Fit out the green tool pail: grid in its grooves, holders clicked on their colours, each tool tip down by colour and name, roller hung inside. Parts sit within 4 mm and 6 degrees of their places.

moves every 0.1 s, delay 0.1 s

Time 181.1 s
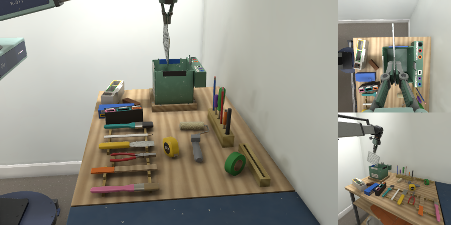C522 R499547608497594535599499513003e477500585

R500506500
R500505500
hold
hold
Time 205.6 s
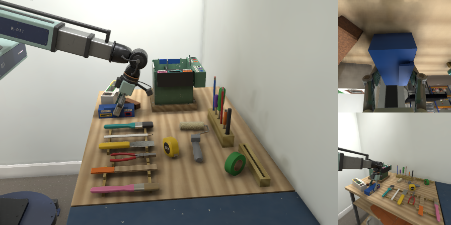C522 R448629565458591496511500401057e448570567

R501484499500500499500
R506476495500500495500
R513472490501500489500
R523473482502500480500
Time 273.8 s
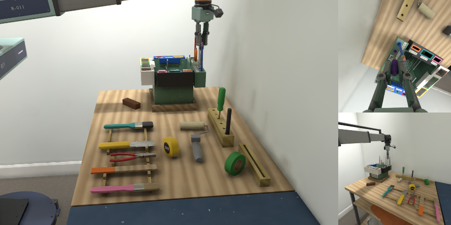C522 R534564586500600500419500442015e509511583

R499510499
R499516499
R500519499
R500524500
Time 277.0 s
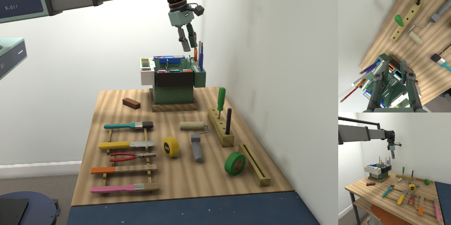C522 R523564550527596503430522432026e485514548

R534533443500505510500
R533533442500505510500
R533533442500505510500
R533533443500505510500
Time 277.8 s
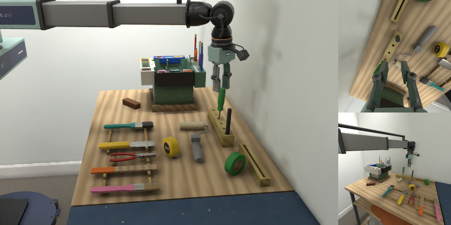C522 R547588510503600502420504441030e523532513

R511519480
R505516492
hold
hold
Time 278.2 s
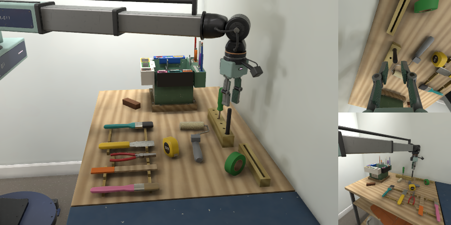C522 R551594503499600502418500442029e527537508

hold
hold
R500505500
R500511500
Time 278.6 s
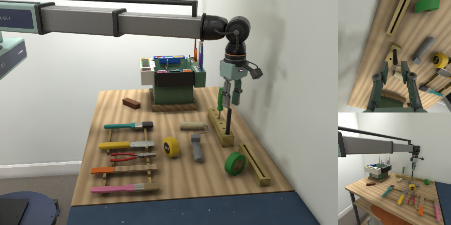C522 R551595503499600502418500442030e527538508

R499519500
R499523500
R499523500
R499518500
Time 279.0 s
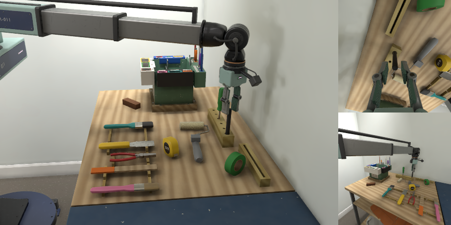C522 R550601503499600502418500442029e527542508

R500510500
R500504500500500500470
R500501500
hold
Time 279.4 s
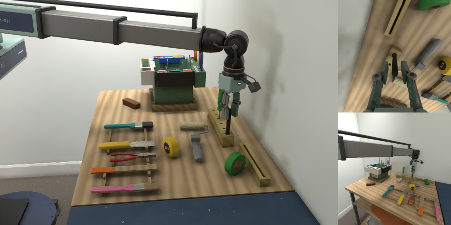C522 R550605503499600502418500442030e527547508

hold
hold
hold
R500499500
R500492500
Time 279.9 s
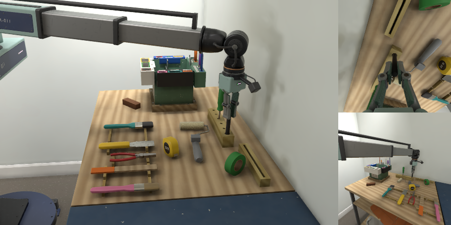C522 R550605503499600502418500442012e527547508

R500484500
R499473501
R498465504
R493464516
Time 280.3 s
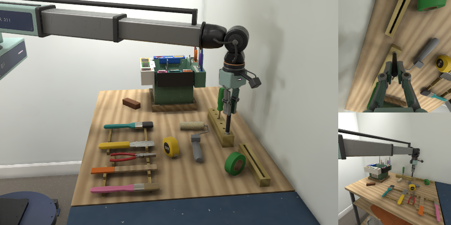C522 R550600503499600502418500442012e527542508

R487466531
R481468546
R477468556
R475467560
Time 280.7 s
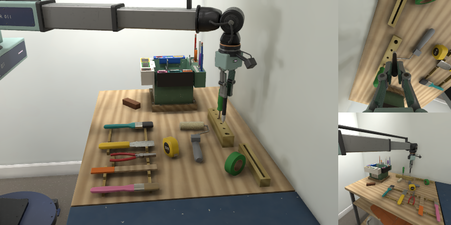C522 R545586515499600502418500443012e520529522

R474468561
R474468561
R474468561
R474468562
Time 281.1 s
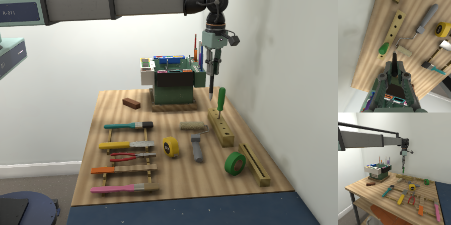C522 R536575536499600502418500443012e511518541

R474468561
R474468561500499500500
R474467561
R474468561
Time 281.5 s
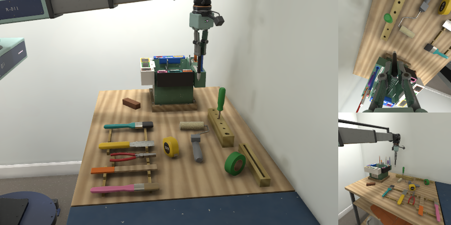C522 R528564556499600501418500442012e504511556

R474468561
R474468561
R474467561
R474468561
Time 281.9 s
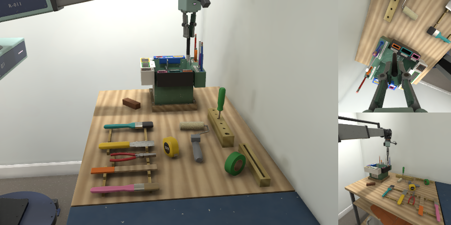C522 R519553578499600501419500442012e495501575

R475469562
R480474564
R489481566500500500500
R508499562
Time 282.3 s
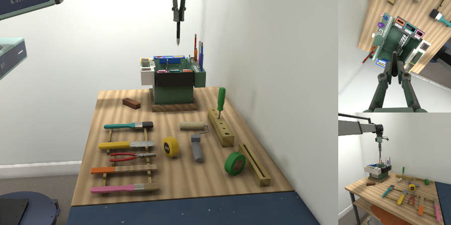C522 R509541603500600501419500442012e486490600

R526517556
R540532545500500500500
R545539536
R540538526499500499500
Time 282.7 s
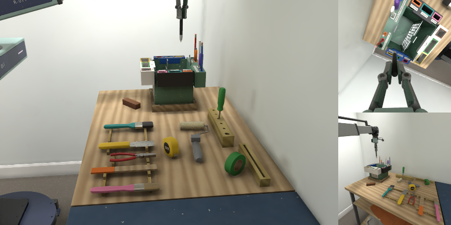C522 R516545620499600501419500442012e493494613

R532535519
R519529511500501499500
R509522505
R502513501
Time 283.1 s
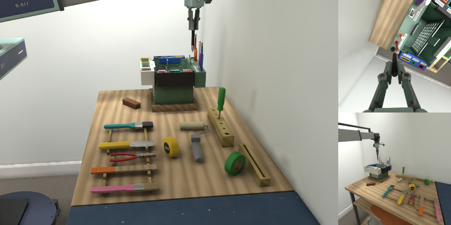C522 R529559629500600500418500442012e506506621

hold
R500501500
hold
hold
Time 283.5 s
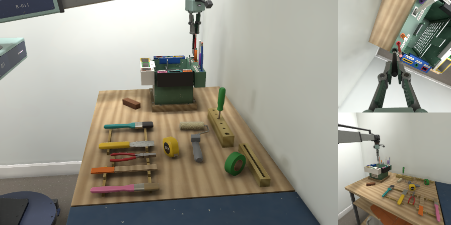C522 R529561629500600500418500443012e506508621

R500504500
R500508500499500500500
R500512501
R500515501
R499519500
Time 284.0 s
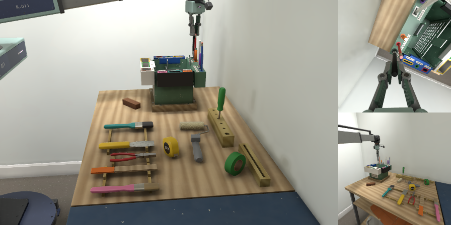C522 R529564629500600499418500443012e506511622

R500524500
R500526500
R500526500
R500523500
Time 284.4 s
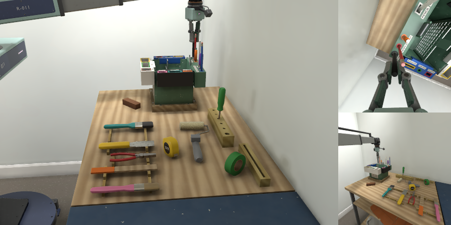C522 R529573629500600499418500443012e505519622

R500518500
R500510500
hold
hold
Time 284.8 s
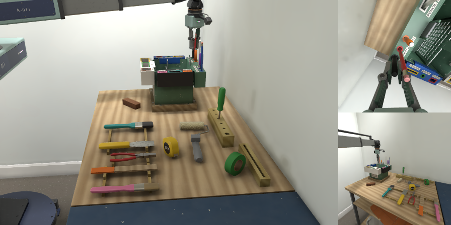C522 R529578629500600499418500443012e505523622

R500501500500500500511
hold
hold
hold
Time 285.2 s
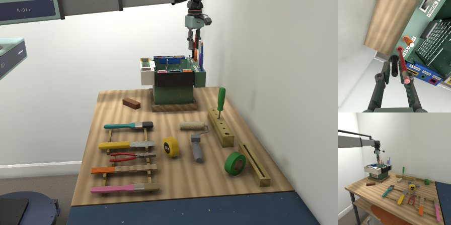C522 R529579629500600499418500443023e505523622

R500498500
R500492500
R500484500
R498473499500500501500
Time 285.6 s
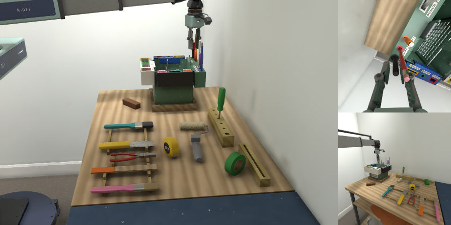C522 R529577629500600499418500443023e505522622

R493468498499500502500
R476476492497500500500
R458492485494500496500
R442505480492500492500
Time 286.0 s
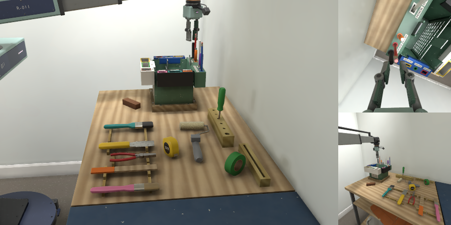C522 R525568627500600497418498443023e503514622

R435511477491499488500
R432514476490499486500
R432514476490499485500
R432514477490499486500
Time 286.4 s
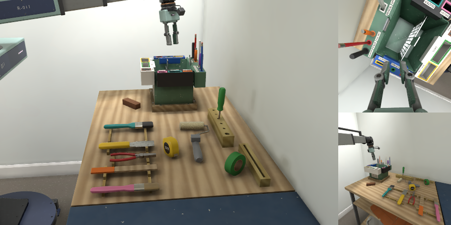C522 R499572618517597484419504442023e466519618

R432514476490499486521
R432515476490499486500
R432516476490499486500
R435521477490499487500
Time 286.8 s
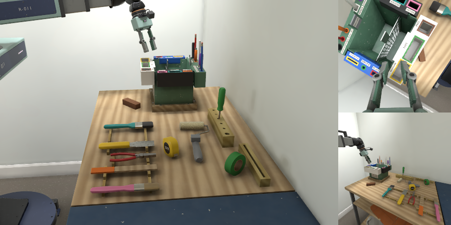C522 R477577611531591475421511440038e441525616

R439529477490498489500
R449542480492496494500
R461555483493495500500
R476564487495494505500
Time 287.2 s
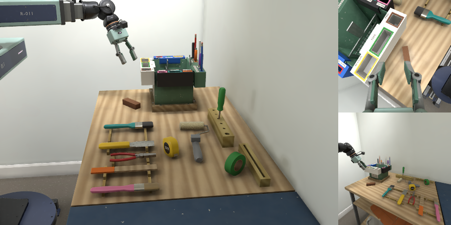C522 R456589603543584466424513436044e412538611

R486567490496493508500
R492562492497494509500
R495553494498495509500
R499538494499497506500
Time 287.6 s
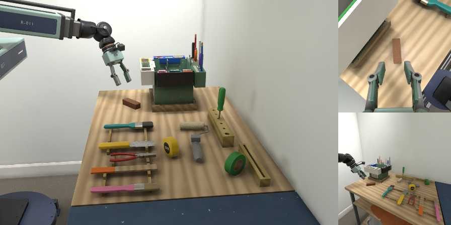C522 R451612599539585464429503430044e407556608

R502525495
R503513496
hold
hold
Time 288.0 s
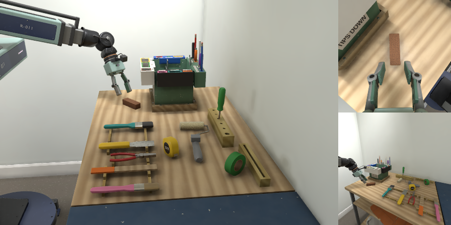C522 R452621598536586465430500428044e410564607

hold
R502504498
R504510496
R506516493
R507519492501500501500
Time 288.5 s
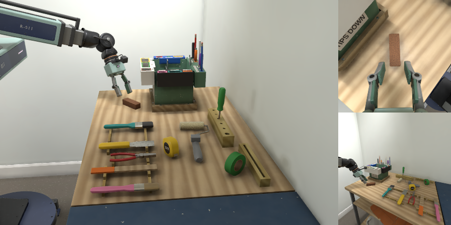C522 R452622597536586465430500428044e410565607

R507518492
R506514494
R503508497
R501504498500500500460
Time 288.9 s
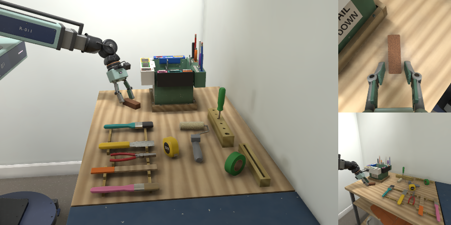C522 R455628594535587466430500428044e413570604

R500501500500500500460
R500500500500500500460
R500500500500500500460
R500500500500500500472
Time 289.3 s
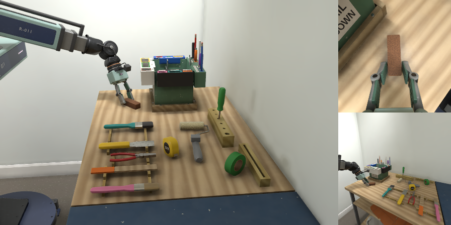C522 R455629594535587466430500428027e413571604

hold
R500499500
R500492500
R500484500501501500500
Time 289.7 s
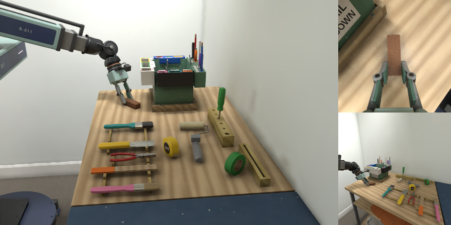C522 R455629594535587466430500428027e413570604

R501471499504504502500
R502461498509508506500
R504448497515512509500
R505439496519515512500
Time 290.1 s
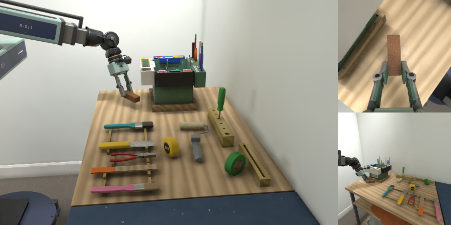C522 R456616593527592472424502435027e417558601

R506432495521517513500
R507430495523518514500
R507430495524519515500
R509432495525519515500
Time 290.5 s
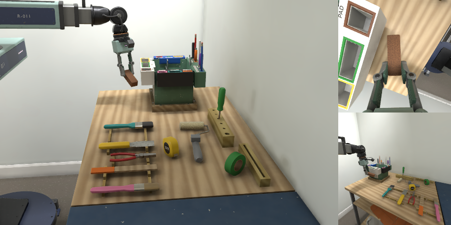C522 R458591592508600495411504454027e429534589

R511437493526517515500
R514445490528516514500
R518456487531514512500
R522467485532512511500
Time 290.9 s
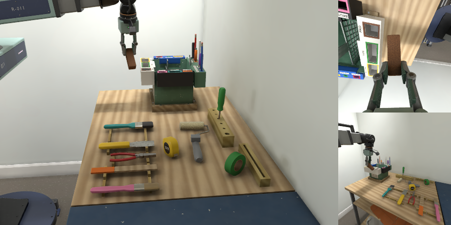C522 R462571589493596528404501473027e441519571

R525479482534510509500
R527488481534508507500
R527494480534507506500
R527497480533506505500
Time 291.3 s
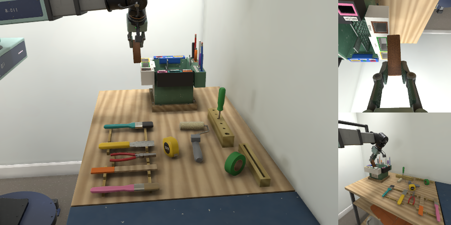C522 R471565582489575565401500484027e453524548

R524501481529505504500
R520505484523505503500
R512510491514503501500
R505513496507502500500
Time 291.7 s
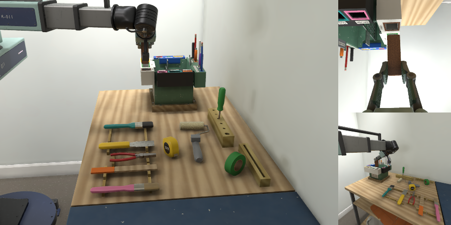C522 R478566577491553584401500489027e459534535

R501511500
R500506500500500500500
hold
hold
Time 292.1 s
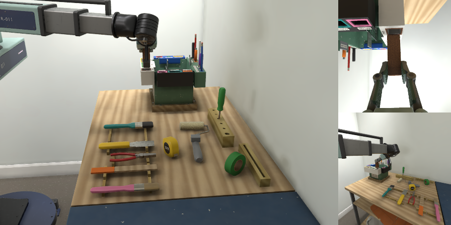C522 R479569576492550586400501490027e459540533

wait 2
R499502501
R499505501500500501500
R499507501
R499507500
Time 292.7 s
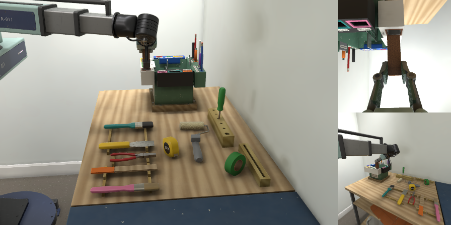C522 R479570576491550586400500490027e459541533

R500507500
R500506500
R500507500
R500507500
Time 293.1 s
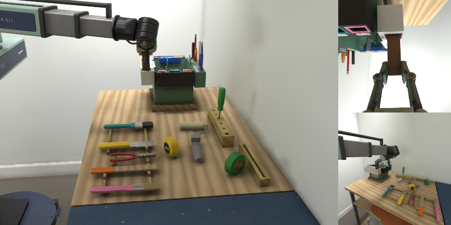C522 R479572576491550586400500490027e459543533

R500507500
R500507500
R500507500
R500507500
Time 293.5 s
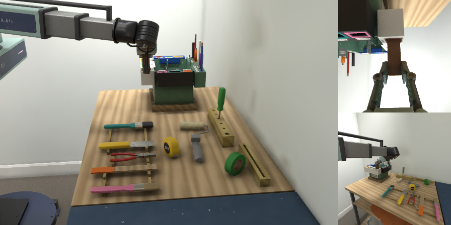C522 R479575576491550586400500490027e459545533

R500507500
R500507500
R500507500
R500507500
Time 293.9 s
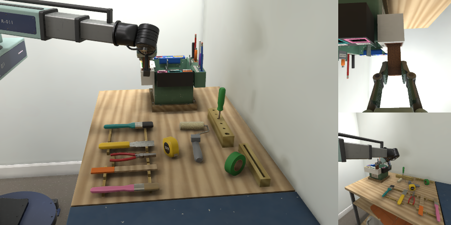C522 R479577576491550586400500490027e459547533

R500507500
R500507500
R500507500
R500507500
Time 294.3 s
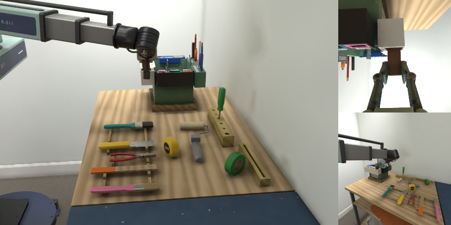C522 R479580576491550586401500490027e459549533

R500506500
R500506500
R500505500
hold
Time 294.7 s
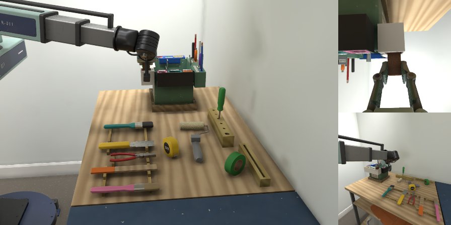C522 R479582576491550586401500490027e459551533

hold
R500500500
R500499500
hold
R500499500500500500511
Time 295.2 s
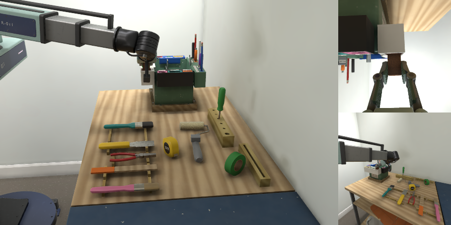C522 R479582576491550586400500490027e459551533

hold
hold
hold
R500499499
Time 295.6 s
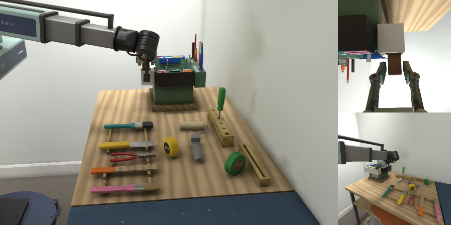C522 R479582576491550586401500490038e459551533

R501496493
R501492485499500500500
R501490474498498498500
R499491465496495495500
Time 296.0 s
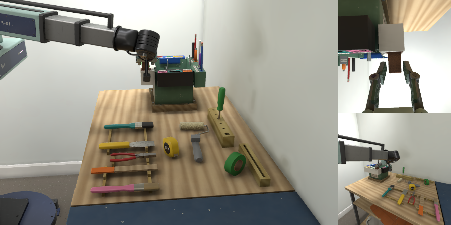C522 R479580573491550586401500490038e460548529

R495502456491490489500
R491514451487485484500
R488523447483481479500
R487526444481479477500
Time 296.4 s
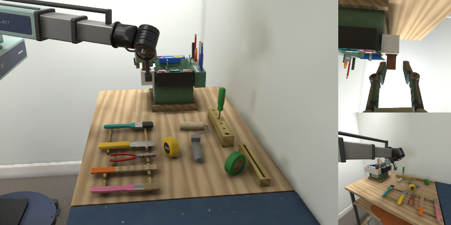C522 R477582557489561578404512476038e459545519

R486527443480478476500
R486527442480477476500
R486527442480477476500
R487527441479478476522
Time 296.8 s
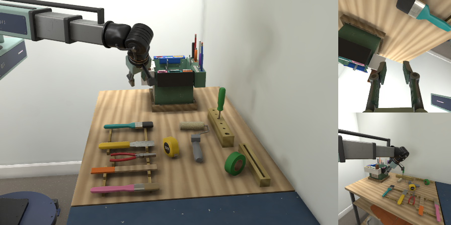C522 R472591537491580559420530447038e453544512

R487527441479478476500
R487527441479478476500
R487526442479478476500
R487526442480478475500
